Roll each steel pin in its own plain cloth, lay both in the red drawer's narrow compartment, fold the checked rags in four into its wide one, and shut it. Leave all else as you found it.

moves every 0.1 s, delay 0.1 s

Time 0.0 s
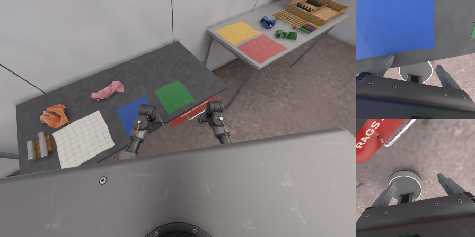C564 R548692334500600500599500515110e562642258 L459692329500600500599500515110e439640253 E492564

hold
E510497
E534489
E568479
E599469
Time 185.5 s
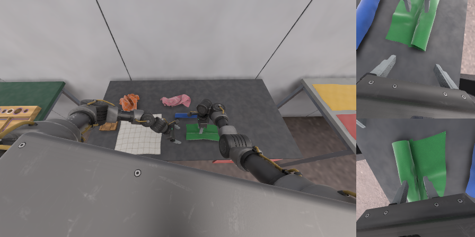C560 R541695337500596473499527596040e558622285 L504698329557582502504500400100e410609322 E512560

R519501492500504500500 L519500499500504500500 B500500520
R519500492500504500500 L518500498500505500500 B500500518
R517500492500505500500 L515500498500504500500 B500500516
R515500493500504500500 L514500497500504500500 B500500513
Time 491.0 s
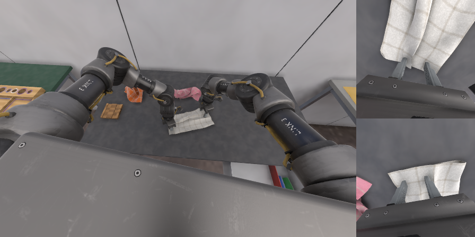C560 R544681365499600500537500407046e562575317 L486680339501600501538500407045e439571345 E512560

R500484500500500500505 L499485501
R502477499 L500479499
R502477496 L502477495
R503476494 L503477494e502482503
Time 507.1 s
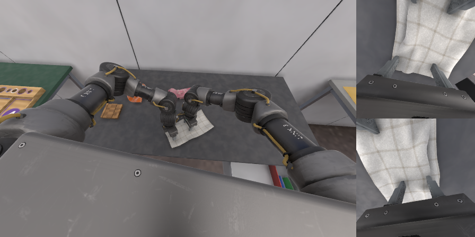C560 R515681340499600501454499589055e563585313 L487681326500600501547500412084e436582342 E512560

R500496501 L499497501
R500489501 L499489501
R500483502 L499483501
R501482500 L500481500
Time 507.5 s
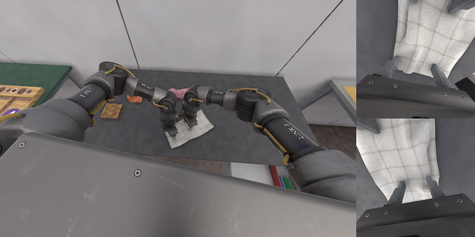C560 R515678340499600501454499589055e564583313 L487678326500600500547500412084e436579342 E512560

R501487499 L500487499
hold
R500499500
hold
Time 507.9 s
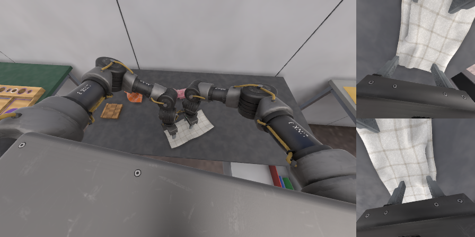C560 R515674340499600501454499589055e565581315 L487674326500600501547500412084e435578343 E512560

hold
hold
R505498498500507500500 L501498503500508500497
R510497497500515500500e511497500 L502497508500515500500e504490503
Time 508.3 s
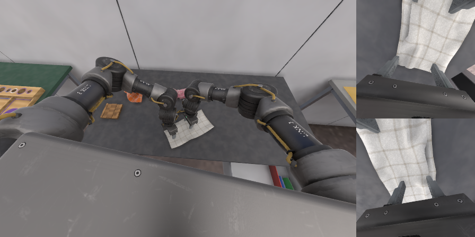C560 R515674340499600501454499589055e566581314 L487674326500600501547500411084e435577343 E512560

R513497496500520500500e514497500 L502496511500519500500
R513497496500520500500e513495501 L503496511500519500496
R512497495500519500500e514494501 L503497511500520500500
R511497494499519500500e512492502 L504497510500520500500
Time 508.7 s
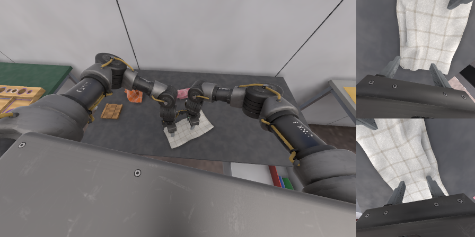C560 R520673338499600501478499597055e571580314 L488673330500600500523500403077e437573344 E512560

R510498494499520500500e511496500 L504498511500520500500
R509499494499520500500e510500499 L504498511500519500495
R508499494500520500500e510499499 L505499510500519500500
R507499493500519500500e508497500 L506499510500520500500
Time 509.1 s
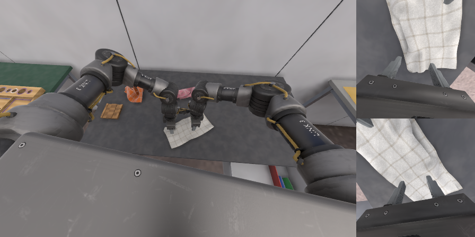C560 R524672336499600500504500600055e575579314 L490672334500600500497500400072e439571345 E512560

R505499493500519500500e506498500 L506499510500520500500
R504499494499519500500e506501499 L505500510500519500495
R503500494499520500500e505501499 L507500510500519500500
R502500493499520500500e504497500 L509500510500520500500
